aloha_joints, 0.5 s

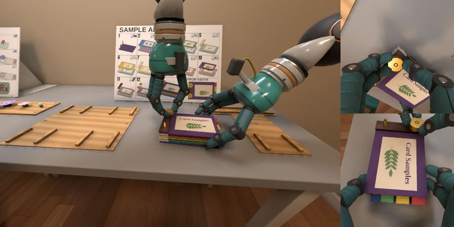R joints 65 71 -69 116 -80 38 -130, 418 -105 27, 10 68 -73, 99 -8 6, 86, tips 0 -53 145, 12 51 146, -12 50 146. L joints 94 29 -75 85 87 -87 -166, 463 -16 51, 0 1 -100, 48 -88 -1, 14, tips 0 16 145, 12 -15 147, -12 -15 147. Torso joints 473. Base. Head -3 30. Camera 198 -5 189, 87 -4 -50, -5 -100 0
[1.645, 0.501, -1.313, 1.486, 1.517, -1.519, -2.889, 0.11, 0.000, 0.016, 0.145, 0.012, -0.015, 0.147, -0.012, -0.015, 0.147, 1.128, 1.248, -1.199, 2.030, -1.393, 0.656, -2.274, 0.69, 0.000, -0.053, 0.145, 0.012, 0.051, 0.146, -0.012, 0.050, 0.146, 0.473, 0.000, 0.000, 0.000, -0.052, 0.522]

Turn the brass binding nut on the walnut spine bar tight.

[1.644, 0.501, -1.311, 1.486, 1.516, -1.520, -2.938, 0.13, 0.000, 0.018, 0.146, 0.012, -0.017, 0.147, -0.012, -0.017, 0.147, 1.128, 1.246, -1.199, 2.028, -1.391, 0.658, -2.276, 0.57, 0.000, -0.047, 0.146, 0.012, 0.046, 0.146, -0.012, 0.044, 0.146, 0.473, 0.000, 0.000, 0.000, -0.052, 0.522]
